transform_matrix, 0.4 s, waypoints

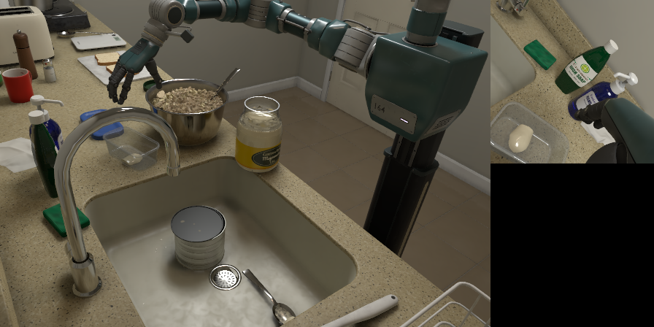R 580 -438 350, 2 -8 -100, 97 25 0, 96, tips 15 -20 119, 20 110 122, 4 114 122, -12 114 118, -27 108 100. Camera 942 525 824, -50 -66 -56, -82 57 7
matrix: -0.253 0.967 0.020 0.580 0.964 0.253 -0.082 -0.438 -0.084 -0.001 -0.996 0.350; gripper: 0.096; thumb: 0.015 -0.020 0.119; index: 0.020 0.110 0.122; middle: 0.004 0.114 0.122; ring: -0.012 0.114 0.118; little: -0.027 0.108 0.100

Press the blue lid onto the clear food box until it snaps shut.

matrix: -0.009 1.000 -0.001 0.632 0.991 0.008 -0.130 -0.574 -0.130 -0.002 -0.992 0.279; index: 0.021 0.114 0.120; little: -0.028 0.111 0.097
